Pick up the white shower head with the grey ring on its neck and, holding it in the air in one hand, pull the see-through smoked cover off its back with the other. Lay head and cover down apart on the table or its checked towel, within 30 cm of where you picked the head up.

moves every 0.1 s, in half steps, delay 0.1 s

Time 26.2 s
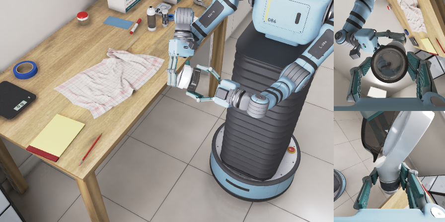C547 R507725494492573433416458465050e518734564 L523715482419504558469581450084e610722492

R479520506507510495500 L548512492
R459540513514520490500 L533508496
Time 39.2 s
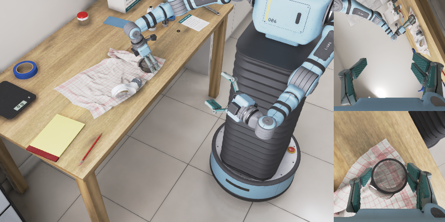C547 R474791598529594516549500413085e509720614 L540727486438498578463589473108e615721485

hold
hold
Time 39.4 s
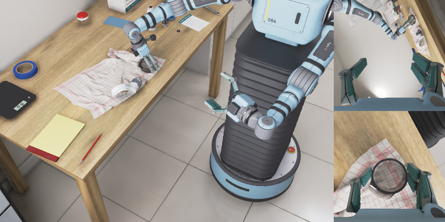C547 R474791598530594516549500413085e509720613 L540727486438498578463589473108e615721485

R500500500500500500522
hold
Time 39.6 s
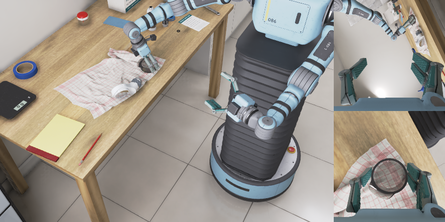C547 R474791598529594516549500413086e509720613 L540727486438498578463589473108e615721485

hold
hold
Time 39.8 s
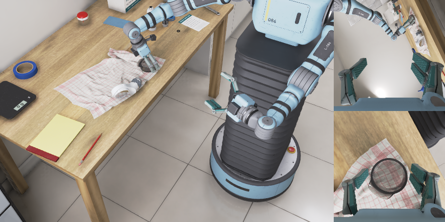C547 R474791598530594516549500413108e509720613 L540727486438498578463589473108e615721485

R502496500
R500486498
